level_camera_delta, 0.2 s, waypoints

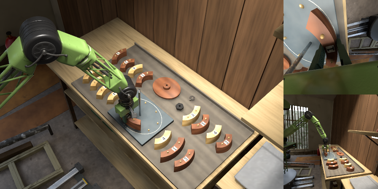R -95 1301 924, 1 100 0, -75 0 -67, 33. Base. Camera 1372, -2 77 64, 100 2 0

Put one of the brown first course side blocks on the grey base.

R500502500500500500486 B500500500
